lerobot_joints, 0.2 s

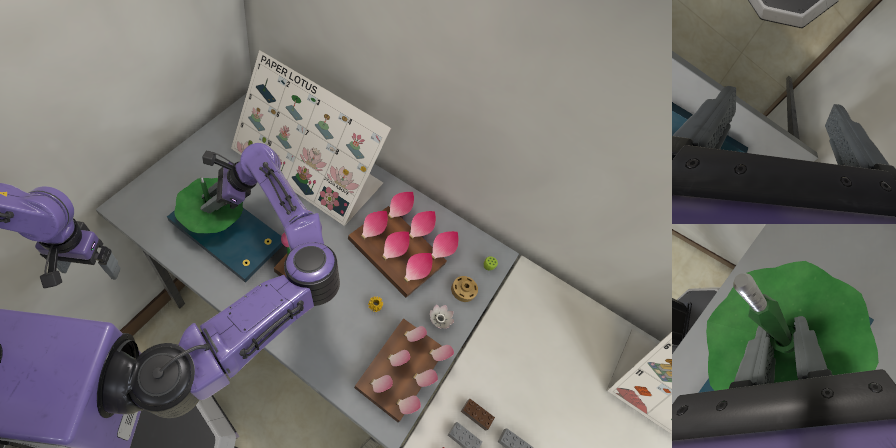R joints 92 49 76 83 -22 -77 120, 548 -153 98, -12 66 -74, 98 18 0, 24. L joints 158 10 53 128 -16 -59 87, 300 20 179, 0 0 -100, 0 100 0, 94. Torso joints 646. Base. Camera -79 -472 1085, 53 0 -85, 11 -99 7
{"right_j1.pos": 92.4, "right_j2.pos": 48.8, "right_j3.pos": 75.5, "right_j4.pos": 82.5, "right_j5.pos": -22.0, "right_j6.pos": -77.3, "right_j7.pos": 120.3, "right_grip.pos": 25, "left_j1.pos": 157.9, "left_j2.pos": 10.1, "left_j3.pos": 52.9, "left_j4.pos": 128.1, "left_j5.pos": -15.6, "left_j6.pos": -58.6, "left_j7.pos": 86.6, "left_grip.pos": 100, "t1.pos": 645.7, "forward.pos": 0.0, "left.pos": 0.0, "turn_left.pos": 0.0}

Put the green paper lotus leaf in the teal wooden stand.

{"right_j1.pos": 91.0, "right_j2.pos": 48.7, "right_j3.pos": 75.8, "right_j4.pos": 82.4, "right_j5.pos": -23.0, "right_j6.pos": -76.4, "right_j7.pos": 119.5, "right_grip.pos": 24, "left_j1.pos": 157.9, "left_j2.pos": 10.1, "left_j3.pos": 53.0, "left_j4.pos": 128.1, "left_j5.pos": -15.5, "left_j6.pos": -58.7, "left_j7.pos": 86.6, "left_grip.pos": 100, "t1.pos": 645.2, "forward.pos": 0.0, "left.pos": 0.0, "turn_left.pos": 0.0}
